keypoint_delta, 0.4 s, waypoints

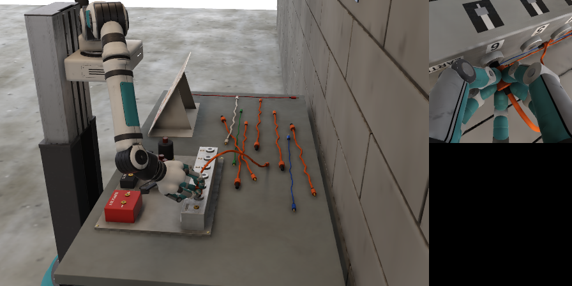R -55 734 1239, 65 62 45, 52 -79 34, 18, tips 0 -12 144, 13 -3 146, 11 16 146, -11 16 146, -13 -3 146. Base. Camera 832, 0 42 91, 100 0 0

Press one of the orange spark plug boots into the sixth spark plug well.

R501513502506490504491513495t500501500i492501496m496494497r504494497l507500496 B500500500
